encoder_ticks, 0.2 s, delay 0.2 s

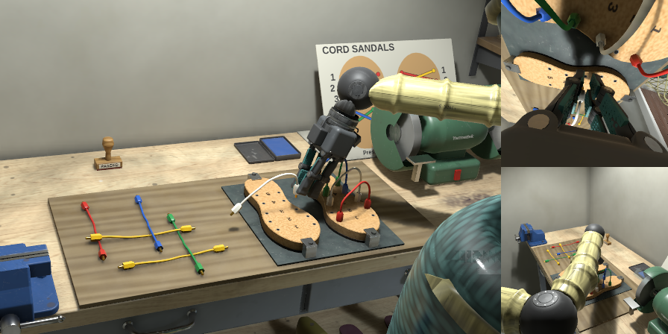R joints 99 67 81 105 107 70 142, 728 -332 942, 10 38 -92, -96 28 1, 13. Torso joints 589. Camera -190 627 1652, 67 -58 -46, -62 -78 8
3173,2809,2971,3248,3270,2848,3661,13,589

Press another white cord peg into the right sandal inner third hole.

3158,2823,2967,3249,3277,2816,3638,0,589
